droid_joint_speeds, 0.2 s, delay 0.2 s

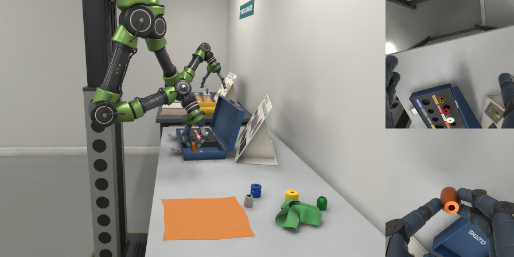R joints -24 -29 137 -31 -85 -128, 308 -175 930, -2 1 -100, -86 52 3, 17, tips 0 -18 145, 12 17 147, -12 15 146. L joints 55 27 105 40 -110 131, 425 602 1088, 0 0 -100, 97 -26 -1, 126, tips 0 75 145, 12 -74 147, -12 -74 147. Torso joints 689. Base. Camera 311 -1591 1351, -1 97 -24, 100 1 1

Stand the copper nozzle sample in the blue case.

[-0.49, 0.39, -0.27, -0.02, -0.08, -0.09, 0.98, 0.000, 0.000, 0.000, 0.000, 0.000, 0.000, 0.000, 0.000, 0.000, 0.00, 0.00, 0.00, 0.00, 0.00, 0.00, 0.00, 0.000, 0.000, 0.000, 0.000, 0.000, 0.000, 0.000, 0.000, 0.000, 0.000, 0.000, 0.000, 0.00]
